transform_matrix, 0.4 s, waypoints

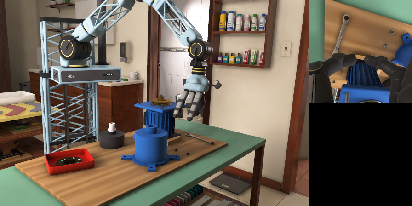R 757 315 941, 4 -8 -100, 47 -88 9, 15, tips 0 -20 157, 30 119 162, 0 18 161, -30 122 159. Base. Camera 1687 -441 1240, -84 50 -21, 51 86 2
matrix: 0.883 0.468 0.038 0.757 0.470 -0.879 -0.081 0.315 -0.005 0.089 -0.996 0.941; gripper: 0.015; thumb: 0.000 -0.020 0.157; index: 0.030 0.119 0.162; middle: 0.000 0.018 0.161; ring: -0.030 0.122 0.159
base: 0.000 0.000 0.000

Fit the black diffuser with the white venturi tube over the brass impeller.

matrix: 0.646 0.763 0.034 0.733 0.763 -0.645 -0.040 0.234 -0.009 0.052 -0.999 1.007; thumb: 0.000 -0.020 0.158; index: 0.030 0.124 0.157; ring: -0.030 0.124 0.157
